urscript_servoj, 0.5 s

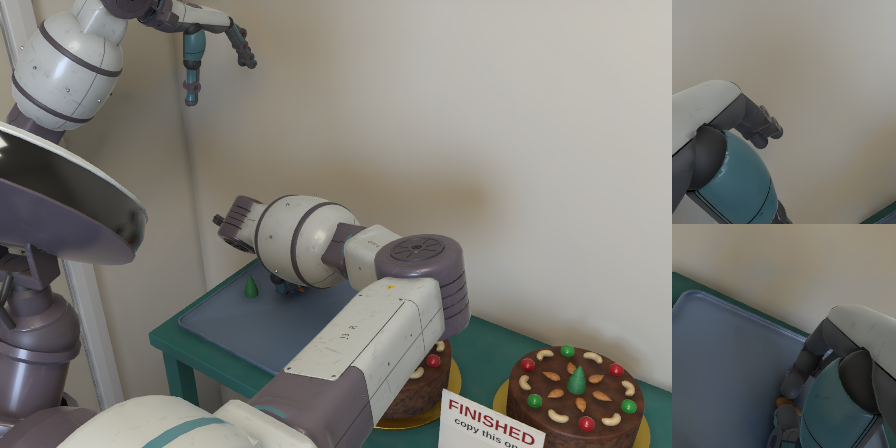R joints 117 2 -103 79 50 -82 101, 813 206 855, 5 -1 -100, 96 -27 5, 0, tips 24 42 133, 27 72 135, 9 53 89. L joints 103 47 -27 101 56 -98 22, 790 345 1289, 22 -1 -98, -97 12 -22, 119, tips 22 14 152, 30 -130 154, 6 -130 154. Torso joints 405. Camera -131 -520 1726, 71 48 -52, 55 -84 -2
servoj([2.0394, 0.0309, -1.7964, 1.3741, 0.8652, -1.4263, 1.7642]) # right
rq_move(254) # right
set_thumb([0.024, 0.042, 0.133]) # right
set_index([0.027, 0.072, 0.135]) # right
set_middle([0.009, 0.053, 0.089]) # right
servoj([1.7919, 0.8263, -0.4674, 1.7644, 0.9859, -1.7041, 0.3832]) # left
rq_move(0) # left
set_thumb([0.022, 0.014, 0.152]) # left
set_index([0.030, -0.130, 0.154]) # left
set_middle([0.006, -0.130, 0.154]) # left
set_torso([0.405])

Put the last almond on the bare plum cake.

servoj([2.0715, 0.0536, -1.7907, 1.4149, 0.8885, -1.4369, 1.7590]) # right
rq_move(255) # right
set_thumb([0.024, 0.044, 0.132]) # right
set_index([0.027, 0.069, 0.135]) # right
set_middle([0.009, 0.055, 0.085]) # right
servoj([1.7913, 0.8266, -0.4674, 1.7661, 0.9859, -1.7044, 0.3842]) # left
